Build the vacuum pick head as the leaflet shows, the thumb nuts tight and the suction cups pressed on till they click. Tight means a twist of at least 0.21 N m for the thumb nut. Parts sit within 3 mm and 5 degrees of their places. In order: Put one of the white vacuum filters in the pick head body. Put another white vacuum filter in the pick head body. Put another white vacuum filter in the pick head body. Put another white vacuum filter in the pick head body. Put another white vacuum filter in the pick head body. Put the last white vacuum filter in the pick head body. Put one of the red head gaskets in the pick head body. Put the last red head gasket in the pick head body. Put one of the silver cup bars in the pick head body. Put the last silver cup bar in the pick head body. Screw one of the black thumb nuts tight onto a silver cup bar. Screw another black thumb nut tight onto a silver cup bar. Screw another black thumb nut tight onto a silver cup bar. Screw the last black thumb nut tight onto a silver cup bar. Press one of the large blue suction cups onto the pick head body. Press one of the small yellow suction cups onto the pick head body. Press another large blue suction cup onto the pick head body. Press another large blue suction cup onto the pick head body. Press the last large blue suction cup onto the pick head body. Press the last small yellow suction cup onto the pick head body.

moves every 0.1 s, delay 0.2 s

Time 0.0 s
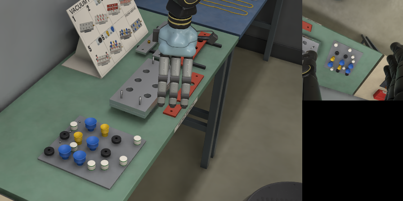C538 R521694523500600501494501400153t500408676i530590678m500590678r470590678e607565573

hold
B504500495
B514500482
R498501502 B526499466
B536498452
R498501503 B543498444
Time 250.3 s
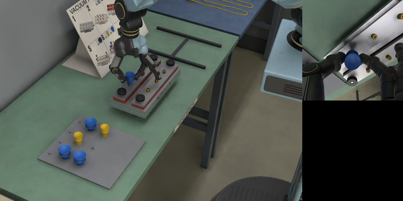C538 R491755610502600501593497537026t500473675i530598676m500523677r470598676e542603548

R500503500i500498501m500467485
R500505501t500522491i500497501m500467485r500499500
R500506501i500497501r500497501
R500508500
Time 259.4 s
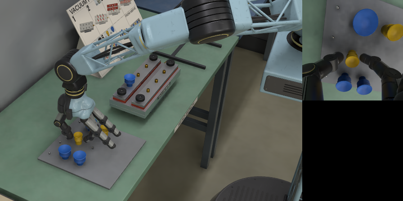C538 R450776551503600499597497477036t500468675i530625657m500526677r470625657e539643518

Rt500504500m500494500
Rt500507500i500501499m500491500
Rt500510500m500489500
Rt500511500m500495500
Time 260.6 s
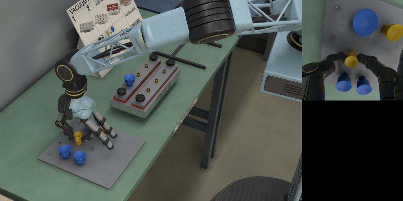C538 R450776551503600499597497477021t500474675i530610669m500519677r470617663e539643518

R500498500i500501499r500492505
R500493500r500492505
R500485500r500492505e505493497
R500473500i500497502r500492504
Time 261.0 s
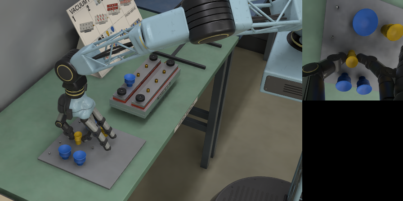C538 R450776551503600499597497477019t500476675i530608670m500518677r470607670e539643518

R500463501i500495503r500495502
R502454503r500497501
R505449507i500498501r500497501e513469500
R512454519500501500500i500498501m500490497
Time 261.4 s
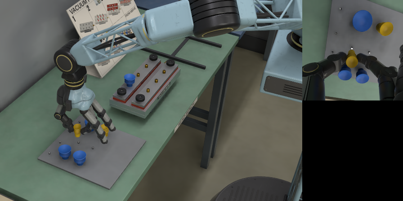C538 R450765551503600499597497477019t500476675i530606671m500518677r470598675e542636518

R520465531
R525479542
R528489546i500498501e504479512
R530496547
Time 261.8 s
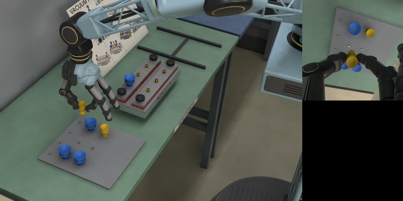C538 R456746559502600499597498476019t500476675i530603673m500518678r470595676e548622519

R531499547501501499500
R531500548i500498501m500490496
R530500548e497487517
R530500547e496489517
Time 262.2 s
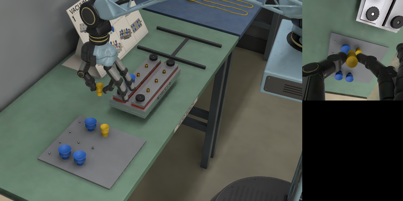C538 R469743579502600499597497476018t500476675i530601674m500518678r470595676e549612526

R530500547e495489520
R530500547e494489522
R530500548501501500500e494490523
R530499547e494490525
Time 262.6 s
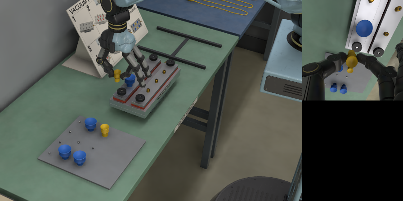C538 R482743600502600499597497476018t500476675i530600674m500517677r470595676e547606535

R529501545e492493526
R522512533500501499500
R512522519
R504522507
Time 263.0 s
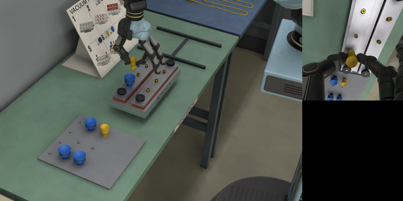C538 R495744620502600499597498475018t500476675i530600675m500517677r470595676e544602546

R502516502
R501508500
hold
hold
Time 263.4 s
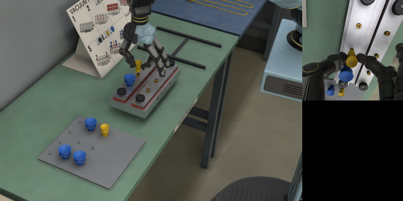C538 R498752625503600499597497474018t500476675i530600675m500517677r470595676e539606551

R501502500
R502505501
R501506500
R500505499
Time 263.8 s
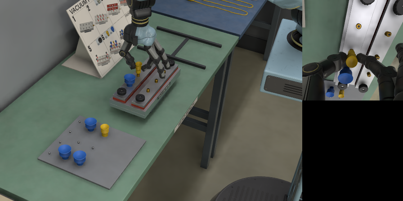C538 R499754625503600499597497474018t500476675i530600675m500517677r470595676e539606551

hold
hold
hold
R500501500t500509498m500487495r500501500
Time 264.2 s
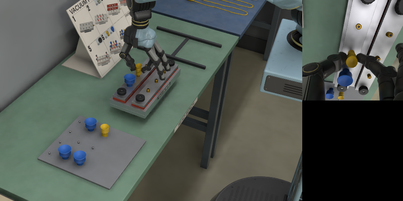C538 R499755625503600499597497474018t500476675i530600675m500517677r470595676e538607551

Rt500516495i500501499m500477490r500504498
R500502500t500521492i500500499m500468484r500502499
R501503500t500521491i500499500r500499500
R501504500t500521491i500496502m500467483
